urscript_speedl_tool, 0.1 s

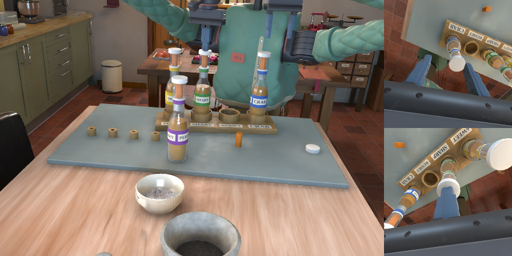R 56 231 1216, 0 100 -1, -93 1 38, 0. L 288 178 1198, 0 100 0, -99 0 -14, 60. Base. Camera 1449, 2 40 92, 100 -4 0

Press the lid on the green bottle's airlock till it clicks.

speedl(in_tool([0.000, 0.000, 0.000, 0.00, 0.00, 0.00]), a=5) # right
rq_move(254) # right
speedl(in_tool([0.000, 0.000, 0.000, 0.00, 0.00, 0.00]), a=5) # left
rq_move(115) # left
set_base([0.000, 0.000, 0.00])
